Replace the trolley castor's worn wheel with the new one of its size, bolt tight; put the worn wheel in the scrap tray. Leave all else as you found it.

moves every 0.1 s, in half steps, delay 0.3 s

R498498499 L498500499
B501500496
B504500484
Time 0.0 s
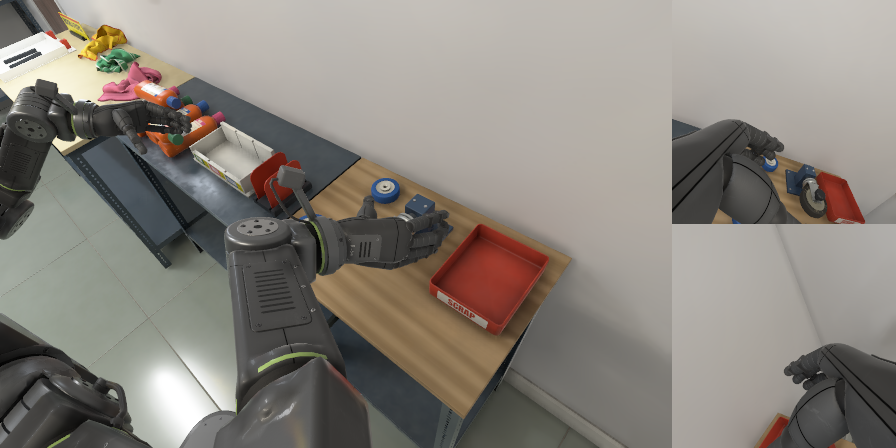C547 R507590337541543581589500455080t513490603i518589604m503590605r489590602l476588586e484548245 L410584390578538451451489413081t513510603i518411604m503411605r489410602l476412586e306613386

B508499468
R501500498 B512498453
B515498442
L502498496 B517498433
B518497428
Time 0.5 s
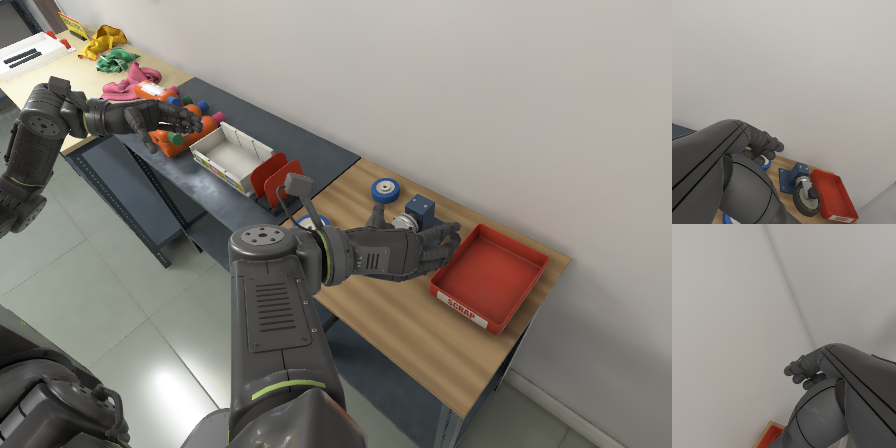C547 R512589328547543577585500448080t513490603i518589604m503590605r489590602l476588586e483548238 L421584389574538445444489418081t513510603i518411604m503411605r489410602l476412586e316613393

B518497427
B517497430
B515498436
B513498447
B510499460
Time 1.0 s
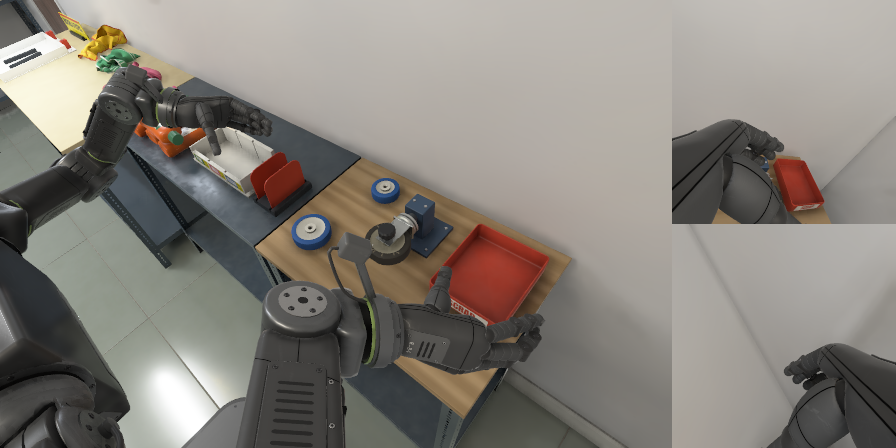C547 R525590300563543564571501430080t513490603i518589604m503590605r489590602l476588586e477548220 L450584380560538429427489433081t513510603i518411604m503411605r489410602l476412586e345613407

B506499476
hold
hold
hold
hold
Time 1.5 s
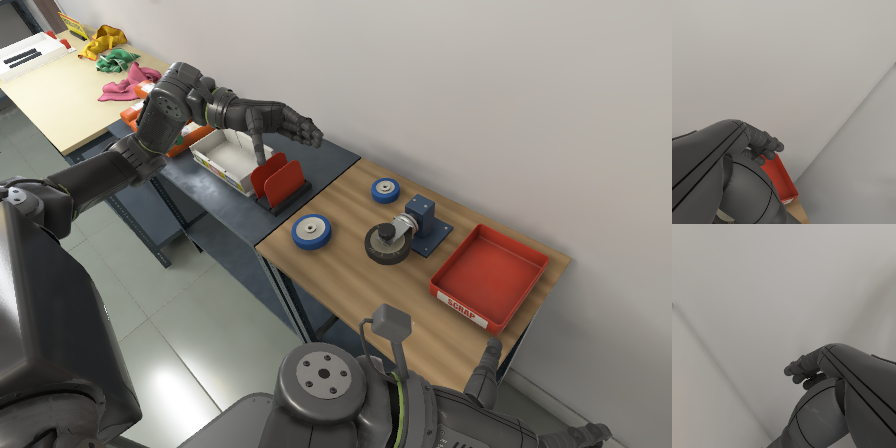C547 R530590279572543554560501420080t513490603i518589604m503590605r489590602l476588586e468548207 L468584370548538421418489444081t513510603i518411604m503411605r489410602l476412586e371613414

hold
hold
hold
hold
hold
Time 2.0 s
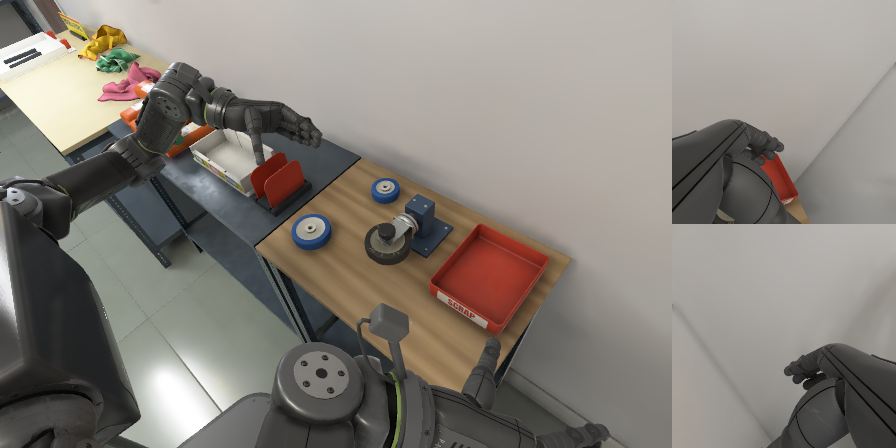C547 R529590280572543554560501420080t513490603i518589604m503590605r489590602l476588586e468548207 L467584371548538421418489444081t513510603i518411604m503411605r489410602l476412586e371613414

Li499500500m500508500r500503501
Li497500500m500529494r500520500l501510505
Li496500500m501546476r501549484l504536503
Li496500500m502540464r502550462l506553484
Lm502521469r502529458l504541462
Lr501508474l502517464
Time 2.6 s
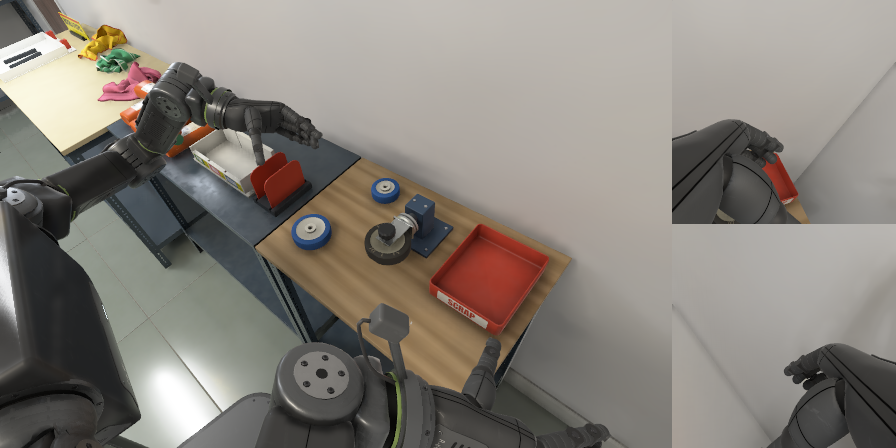C547 R529590280572543554560501420080t513490603i518589604m503590605r489590602l476588586e468548207 L467584370548538421418489444081t513510603i516411604m503423604r489417603l477414587e371613414

Lm500502494l500500480
Lm500501495r500500498l501499496
Ri500501500 Lr500500498l501500498
Rt500496499i500505498m500502499r500501500 Lm500500498r500499497l500500498
Rt500489494i500512493m500509495r500506497l500502498 Ll500500499
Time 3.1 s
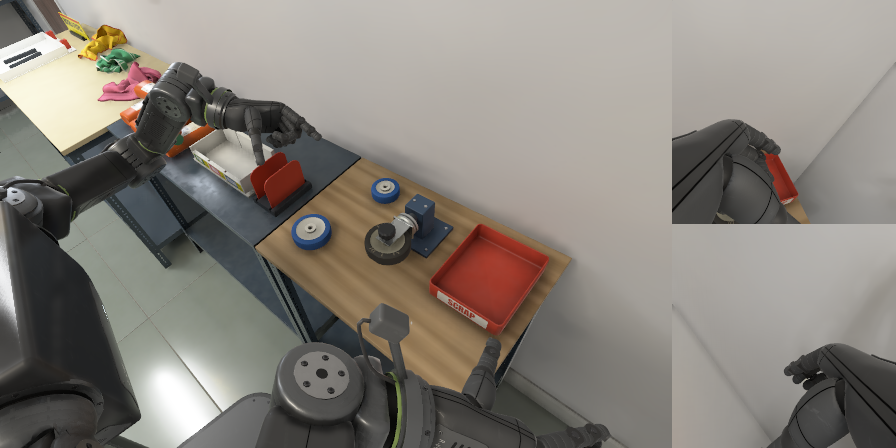C547 R529590280572543554560501420080t513490603i518589604m503590605r489590602l476588586e468548207 L467584370548538421418489444061t513511603i513411604m505464566r491467559l482467552e371613414

Rt499484490i500517489m500515491r500511493l500506496 Lr500500498l500500499
Rt499484488i500515489m500516489r500517488l498513490
Ri500512490m500511491r500512491l498514487
Ri500508493m500507494r500509493
Rt500498498i500506493r500505496
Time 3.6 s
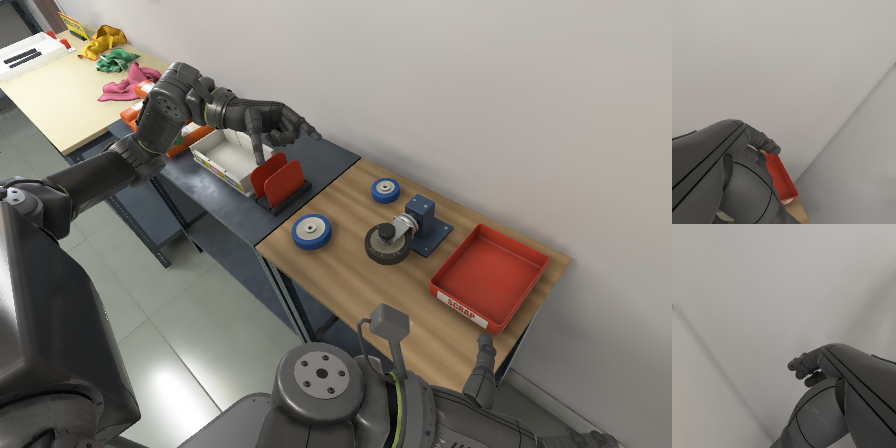C547 R529590280572543554560501420080t512476596i518601598m503601599r489598597l477591584e468548207 L467584370548538421418489444061t513511603i513411604m505464563r491466556l482467550e371613414

Rt501499499
Rl499503496
R498500499i500499500
R497508501506500505500
R495530506517500516500i500499501l499503496
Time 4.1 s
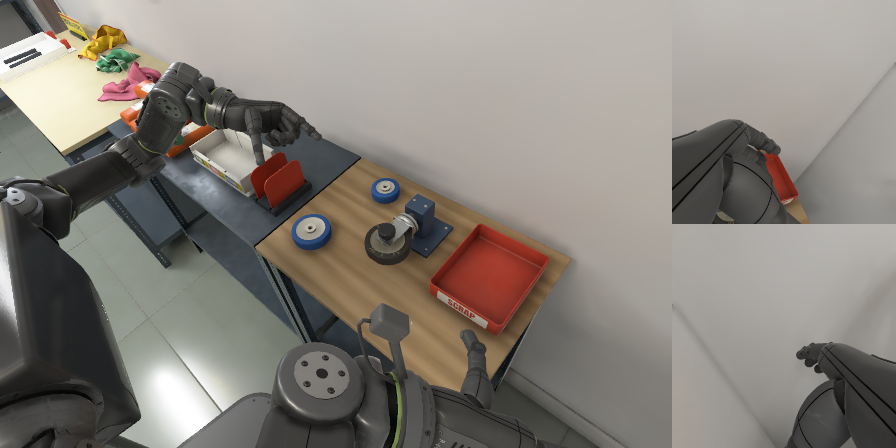C547 R529590280572543554560501420080t512469589i518611589m503611591r489611588l475601574e468548207 L467584370548538421418489444061t513511603i513411604m505464563r492466556l482468550e371613414

R490558515533498533500e513538489
R481590528550498551500e517556484
R467614546571500571500l499503496e522578480
R447630567591506588500e526606475
R426630590611512608500e525628479
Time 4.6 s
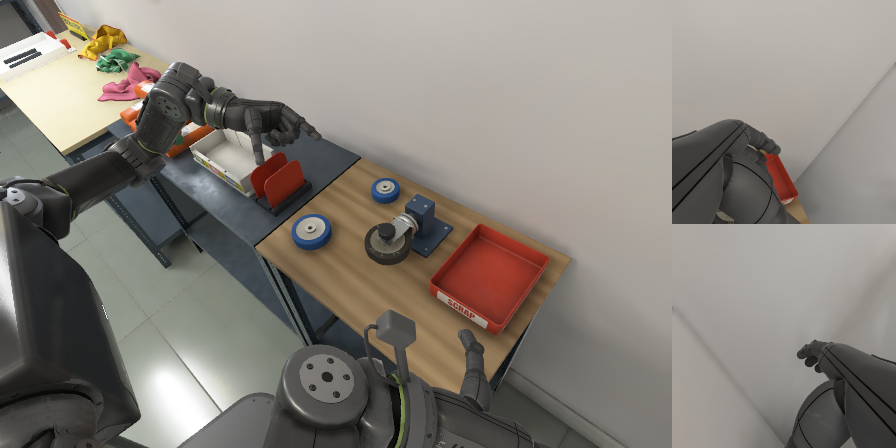C547 R529594281569544558559511420080t512469589i517610590m503611591r489611588l475603573e469551206 L467584371548538421418489444061t513511603i513411604m505464563r492466556l482468550e371613414

R405618613629520624500e518654482
R390588632642528642500e508672489
R388548645654538659500e499684502
R401504647659546675500e488692519
R428468634660554690500e473698535
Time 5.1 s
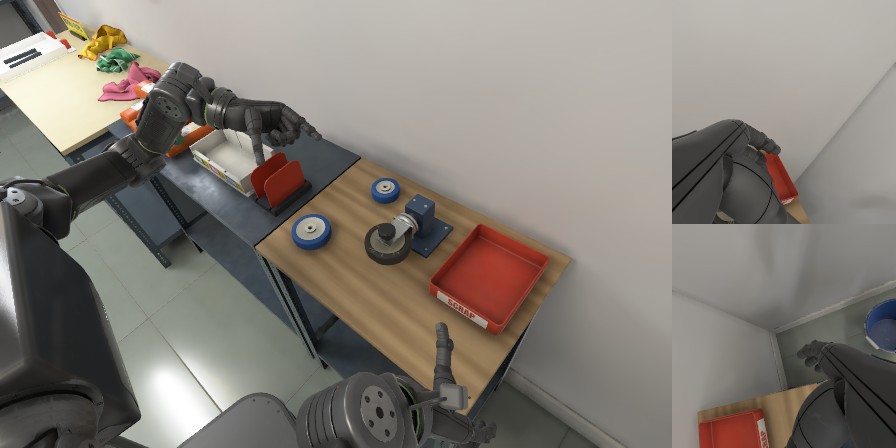C547 R516621298546529584515590460080t512469589i518610590m503611591r489611588l474604571e474580201 L467584370548538421418489444061t513511603i513411604m505464563r492466556l482468550e372613414

R467446611658558702500e458700555
R506446584654560711500e441696571
R538470556648558717500l500501499e427688588
R557508539639556717500e414674604
R560554527628554713500e403658616
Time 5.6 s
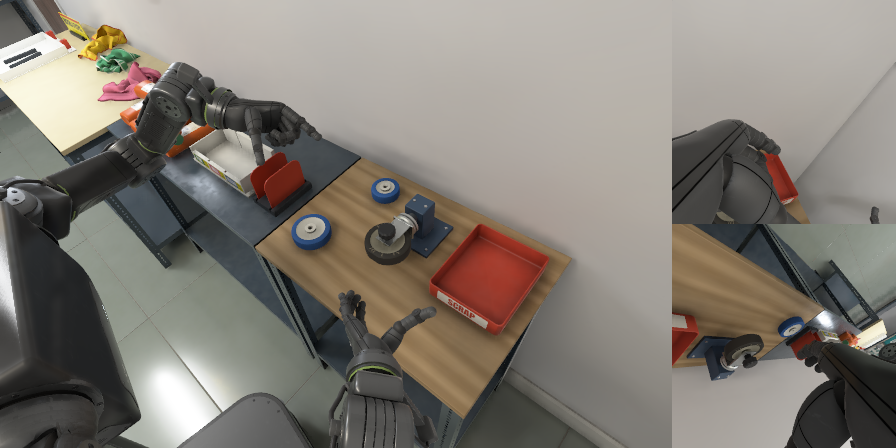C547 R501619325563501577425523561080t512469589i518610590m503611591r489611588l474605570e469618208 L467584370548538421418489444061t513511603i513411604m505464563r492466556l482468550e371613414

R549596528614550704500e398634623
R523628534599546694500e399610621
R491642543585540678500e403584616
R462640552570534660500e410564607
R442626555554528639500e420546596
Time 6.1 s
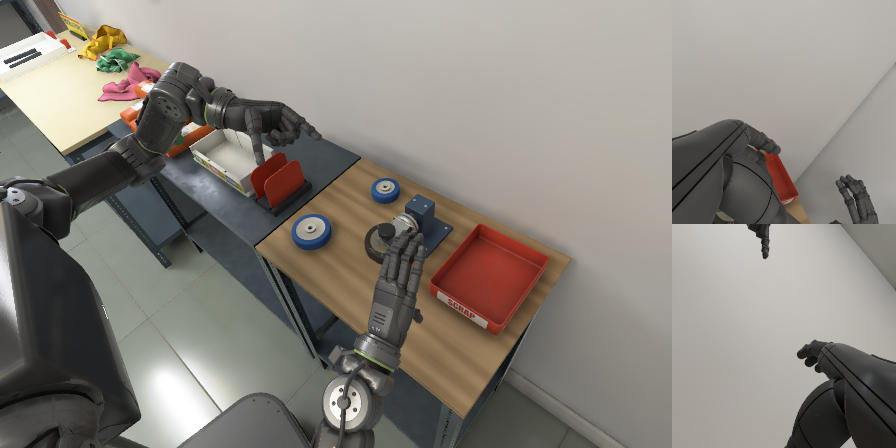C547 R512626333563539567522408532080t512469589i518610590m503611591r489611588l474605570e451649230 L467584371548538421418489444061t513511603i513411604m505464563r492466556l482468550e372613414

R433602555539520615500e435530581
R437576548528514589500e451520564
R450550535518508561500e468512544
R467528519511504535500e482506527
R485512508505502516500e494502512
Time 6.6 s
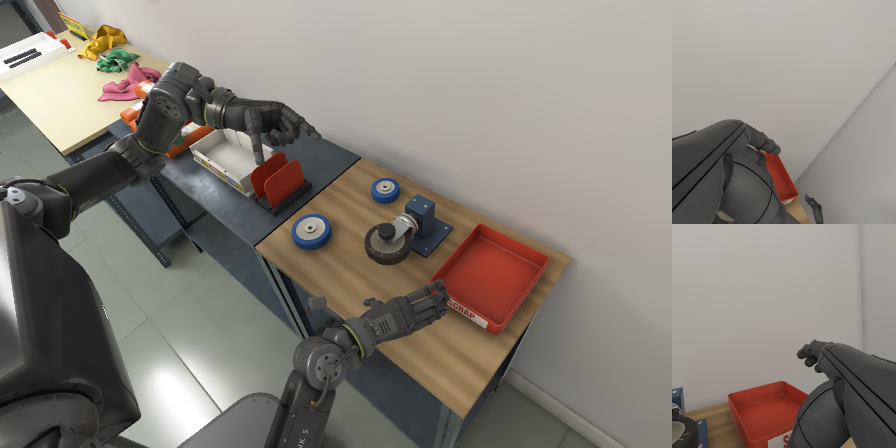C547 R504651343530554578593465489080t512469589i518610590m503611591r489611588l474605569e438658246 L467584371548538421418489444061t513511603i513411604m505464563r492466556l482468550e372613414

hold
hold
hold
hold
hold
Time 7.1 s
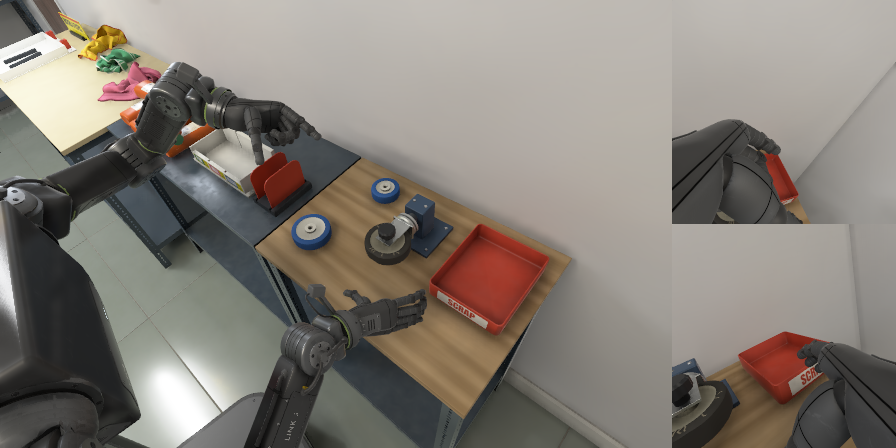C547 R497658348517554582598493484080t512469589i518610590m503611591r489611588l474605569e433659251 L467584371548538421418489444061t513511603i513411604m505464563r492466556l482468550e371613414

R499498497
R498496495
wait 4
L521518502505504503500t500495501i500510501
L544538507511510508500t500489501i500515501
L560558511520518510500t500488501i500514501
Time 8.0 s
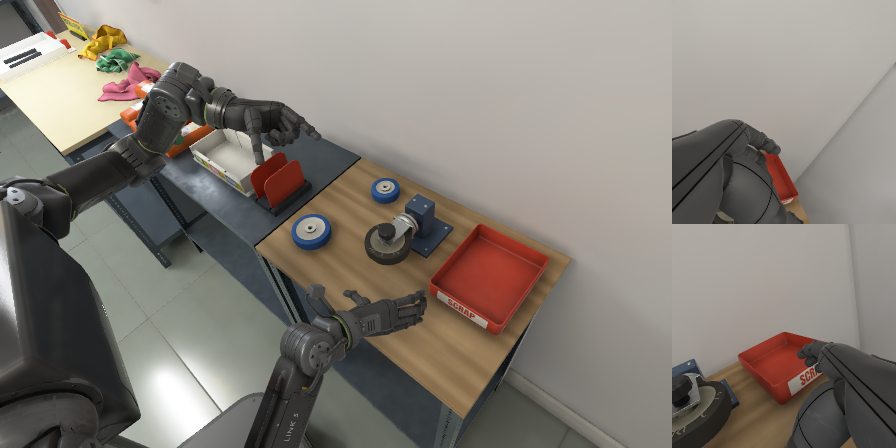C547 R497657347517554582598493484080t512469589i518610590m503611591r489611588l474605569e433659251 L467584371548538421418489444061t513511603i513411604m505464563r492466556l482468550e371613414

R500500500 L563568513526526511500t500488500i500506500
L558570510529532509500t500496500i500506500
L552566509530536507500t501482500i502520498m500500498r500500498l500499499
L545560508531538505500t500497500i500501500m500499500r500500499l500499500
L542556506530540502500l500500501
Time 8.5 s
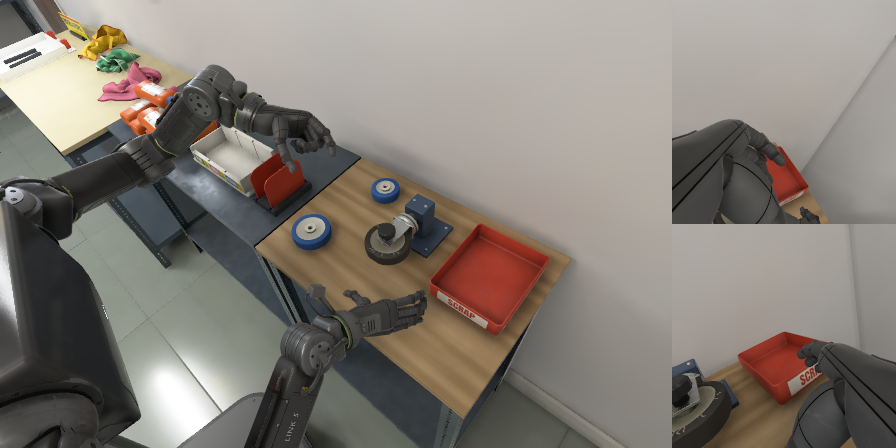C547 R497657347517554582598493484080t512469589i518610590m503611591r489611588l474605569e433659251 L477595373535551421411491454037t513495604i513428605m505464563r492466556l482468550e380613412

L538552504530540500500m500500501r500500501
L536550505530540498500
L534546504529540497500
L532546503529540497500e547474488
L530542502528540494500e544470489
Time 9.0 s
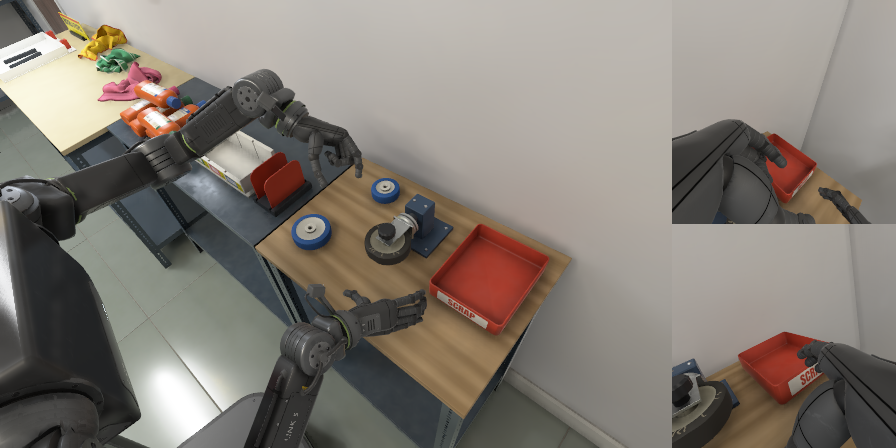C547 R497657347517554582598493484080t512469589i518610590m503611591r489611588l474605569e433659251 L485608375513567427402496479033t513492605i513430605m505463563r492466556l482467550e390612408

L528542503528540494500e541466490
L526540502527542492500e543466486
L526538502527542492500e544464485
L524534501528540490500e541462486
L523534503529540488500e542462484
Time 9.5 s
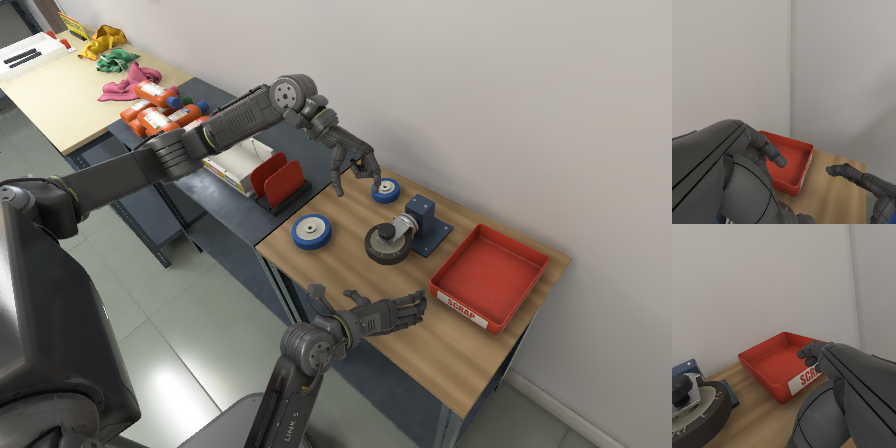C547 R497657347517554582598493484080t512469589i518610590m503611591r489611588l474605569e433659251 L491618376496580440400501508033t513492605i513430605m505463563r492466556l482467550e399607406

L521532502527540487500e541464481
L520530501527540487500
L518528500528538485500e539474477
L519528499528538485500e536478474
L518526500529538484500e534480475
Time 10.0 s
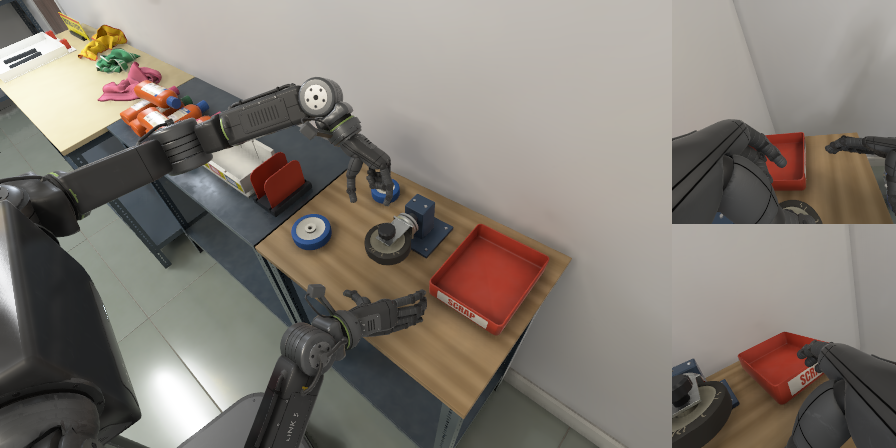C547 R497657347517554582598493484080t512469589i518610590m503611591r489611588l474605569e433659251 L496625377488590458407504537033t513492605i513430605m505463563r492466556l482467550e408600402

L516524499527538483500
L514520498527536483500
L512520499527536483500
L510518498527532483500e521486486
L507514499524528483500e515484492
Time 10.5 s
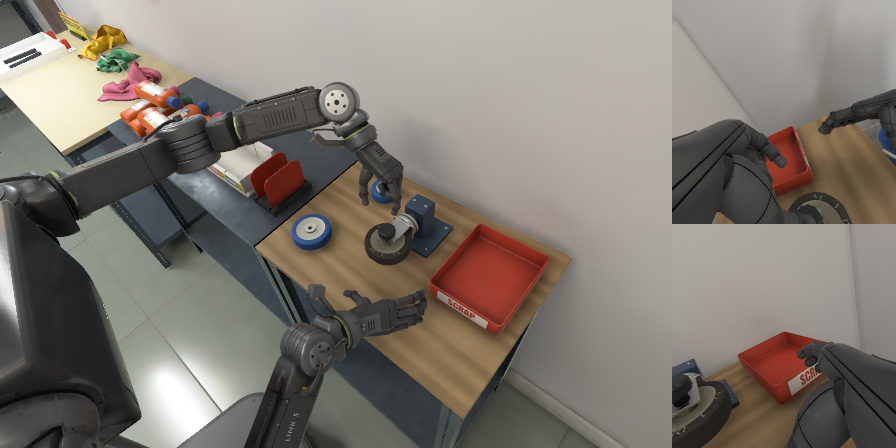C547 R497657347517554582598493484080t512469589i518610590m503611591r489611588l474605569e433659251 L500630378489597478419505559033t513492605i513430605m505463563r492466556l482467550e413597399

L507510499521524486500
L505506498517520489500
hold
L499502497506506497500
hold
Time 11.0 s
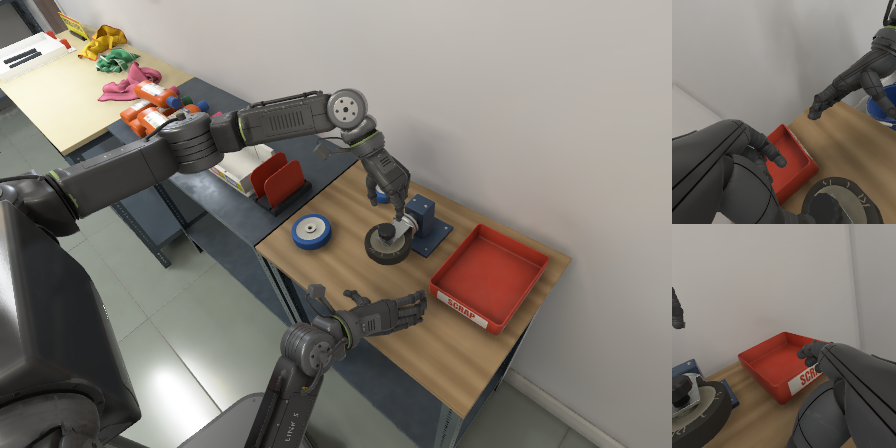C547 R497657347517554582598493484080t512469589i518610590m503611591r489611588l474605569e433659251 L503634379498600497435501576033t513492605i513430605m505463563r492466556l482467550e417594396

hold
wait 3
L496498500
hold
hold
L496498498
